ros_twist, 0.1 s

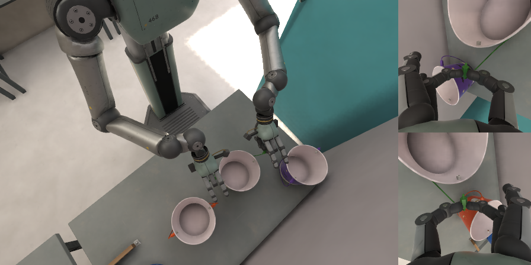R 585 -172 165, 53 -3 -85, 82 -26 52, 4, tips 0 -12 129, 23 78 145, 0 10 131, -23 78 145. L 633 67 172, 59 -22 -77, -77 11 -63, 4, tips 0 12 129, 23 -85 141, 0 -10 131, -23 -85 141. Base. Camera 648 -282 1029, -27 21 -94, 62 78 -1

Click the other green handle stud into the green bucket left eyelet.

right_twist: {linear: {x: 0.015, y: -0.002, z: -0.004}, angular: {x: 0.00, y: 0.00, z: 0.00}}
right_gripper: {position: 0.000}
right_thumb: {thumb_x: 0.000, thumb_y: 0.000, thumb_z: 0.000}
right_index: {index_x: 0.000, index_y: 0.000, index_z: 0.000}
right_middle: {middle_x: 0.000, middle_y: 0.000, middle_z: 0.000}
right_ring: {ring_x: 0.000, ring_y: 0.000, ring_z: 0.000}
left_twist: {linear: {x: 0.037, y: -0.016, z: -0.013}, angular: {x: 0.00, y: 0.00, z: 0.00}}
left_gripper: {position: 0.000}
left_thumb: {thumb_x: 0.000, thumb_y: 0.000, thumb_z: 0.000}
left_index: {index_x: 0.000, index_y: 0.000, index_z: 0.000}
left_middle: {middle_x: 0.000, middle_y: 0.000, middle_z: 0.000}
left_ring: {ring_x: 0.000, ring_y: 0.000, ring_z: 0.000}
cmd_vel: {linear: {x: 0.000, y: 0.000}, angular: {z: 0.00}}
